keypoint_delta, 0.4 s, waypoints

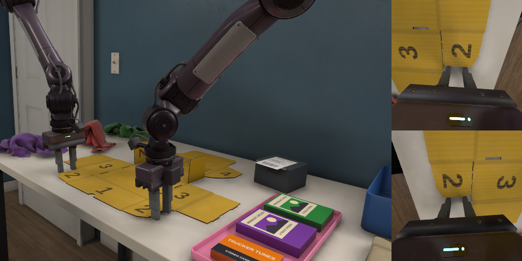R -60 316 641, 5 100 5, 57 -7 82, 28. L -382 316 895, 3 100 7, -66 7 -74, 28. Base. Camera 330, 1 19 98, 100 -6 0

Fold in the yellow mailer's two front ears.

R487492499507500518510496504 L500492491512500503503496509 B500500500
